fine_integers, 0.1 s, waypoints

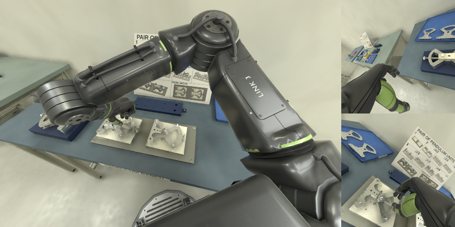R 409 57 85, 8 2 -100, 85 -53 6, 15, tips 15 32 125, 23 62 126, 6 62 125, -10 40 66, -21 39 60. L 420 481 181, 1 0 -100, -96 -26 0, 80, tips 15 1 124, 24 -95 125, 7 -94 125, -10 -40 66, -22 -39 60. Base. Camera 97 -23 408, 64 -22 -74, -33 -94 0
40936,5685,8456,27207,15158,1194,1497,1510,3198,12451,2339,6185,12578,593,6205,12537,-966,4045,6600,-2108,3889,5961,42012,48056,18073,24972,-19061,117,8037,1497,88,12431,2406,-9487,12529,672,-9411,12508,-989,-4018,6614,-2161,-3870,5960,0,0,0

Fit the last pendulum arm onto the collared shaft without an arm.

40879,5678,12249,27240,15177,1178,1553,1436,3140,12459,2341,6178,12579,589,6188,12545,-970,4056,6460,-2084,3890,5969,41957,48125,18059,24974,-19145,105,8101,1504,80,12433,2400,-9557,12523,676,-9393,12507,-991,-4021,6629,-2127,-3880,5874,-33,-87,10
